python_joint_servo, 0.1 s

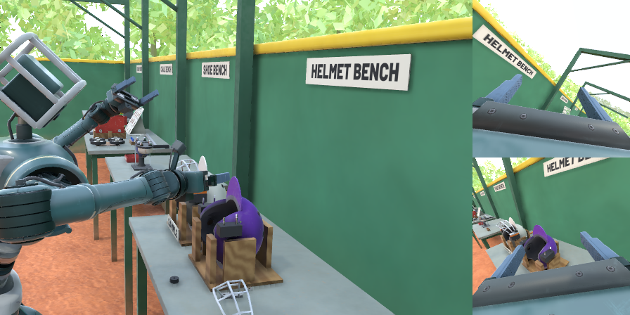R joints 61 112 -56 141 -21 0 -65, 411 -274 382, 85 52 -7, 52 -84 14, 110. L joints 40 73 -6 120 -30 12 -22, 437 252 584, 56 -67 49, -83 -42 37, 110. Torso joints 340. Base. Camera -108 -1297 640, 50 85 -18, 86 -51 3
right.servo_j([1.058, 1.950, -0.979, 2.456, -0.375, -0.005, -1.136])
right.gripper.move(0.110)
left.servo_j([0.705, 1.276, -0.102, 2.091, -0.518, 0.211, -0.390])
left.gripper.move(0.110)
torso.move(0.340)
base.move(0.000, 0.000, 0.000)

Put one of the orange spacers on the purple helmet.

right.servo_j([1.052, 1.953, -0.970, 2.455, -0.371, -0.004, -1.134])
left.servo_j([0.582, 1.377, -0.049, 2.056, -0.774, 0.436, -0.133])
torso.move(0.339)
